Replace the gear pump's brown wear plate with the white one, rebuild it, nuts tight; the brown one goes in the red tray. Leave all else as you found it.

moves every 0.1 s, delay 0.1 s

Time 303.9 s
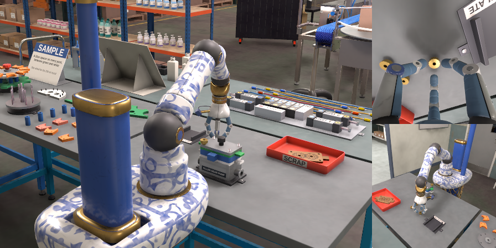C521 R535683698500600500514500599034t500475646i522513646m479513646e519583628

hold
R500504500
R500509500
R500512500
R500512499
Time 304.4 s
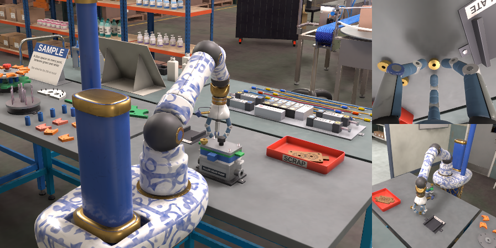C521 R536685698500600500514500599034t500475646i522513646m479513646e519585629

R499507499
R500502500
hold
R500500500t500502500i498499500m501499500
Rt500504500i496498500m503498500
hold
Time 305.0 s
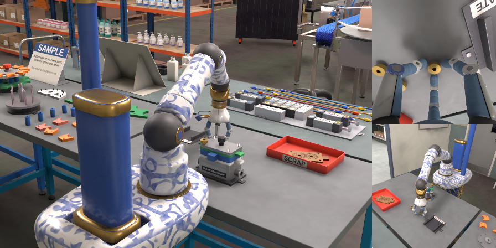C521 R535688698500600500514500599032t500476646i521512646m479512646e519586629

Rt500504500i496498500m503498500
Rt500504500i496497500m503498500
Rt500504500i496497500m503498500
Rt500499500i500499500m504498500
Ri501500500m501499500
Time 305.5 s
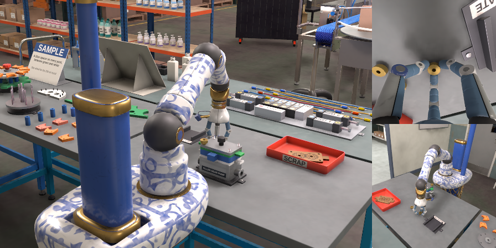C521 R535688698500600500514500599023t500481647i517510647m483510646e519586629

Rt500505498i493496497m505497498
Rt500510496i487493494m510494495
Rt500507498i491495496m507496497
Rt500507498i491494496m508495496
Rt500508497i490493495m510494495
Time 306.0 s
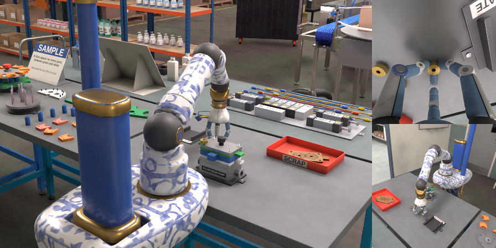C521 R535688698500600500514500599021t500482646i516509647m484509646e519586629

Rt500509496i489493494m511494494
hold
R500498500
R500492499500498499500m510494495
R501484499500495499500
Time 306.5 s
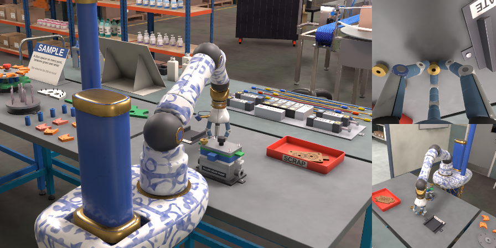C521 R535687698500600500514500599020t500482646i516509646m485509646e519585629

R501474496500493500500
R502469493500491501500
R501474492500492500500t500510496i488493494
R501482492500494500500t500511495i486492493m512492494
R502482489500494500500t500512494i485491491m513492492
